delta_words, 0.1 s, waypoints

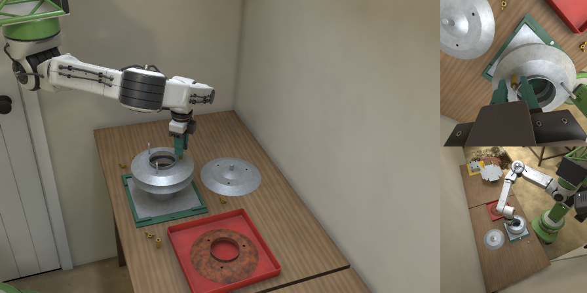R -77 863 1184, 0 100 0, -32 0 -95, 27. Base. Camera 1044, 4 58 81, 100 -6 0

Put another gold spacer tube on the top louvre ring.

R up 18 near 1 ccw 1 B499500500
